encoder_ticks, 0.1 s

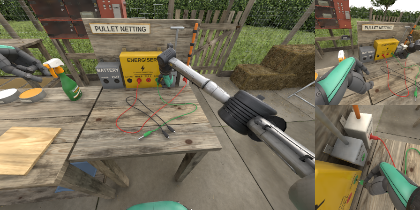R joints 85 13 -60 57 -137 83 -36, 741 -75 69, 51 52 -69, 2 -81 -59, 0, tips 17 42 123, 17 54 124, 7 45 63, -10 43 56, -22 41 51. L joints 50 87 -19 100 118 -63 21, 519 335 247, -2 -65 -76, -100 4 -1, 11, tips 15 -28 124, 15 -65 125, 6 -44 74, -10 -40 66, -21 -39 60. Torso joints 175. Base. Head -5 32. Camera 181 -8 421, 71 -7 -70, -9 -100 2
3011,2195,1362,2698,490,2993,1637,0,17,42,123,17,54,124,7,45,63,-10,43,56,-22,41,51,2613,3035,1829,3189,3389,1335,2290,11,15,-28,124,15,-65,125,6,-44,74,-10,-40,66,-21,-39,60,175,0,0,2048,1991,2413

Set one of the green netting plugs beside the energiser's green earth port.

3013,2195,1363,2699,492,2996,1635,0,16,45,121,18,49,122,7,43,69,-10,42,60,-21,40,56,2614,3033,1829,3188,3388,1334,2290,12,15,-27,125,15,-65,125,6,-43,74,-10,-40,66,-21,-40,59,175,0,0,2048,1991,2413
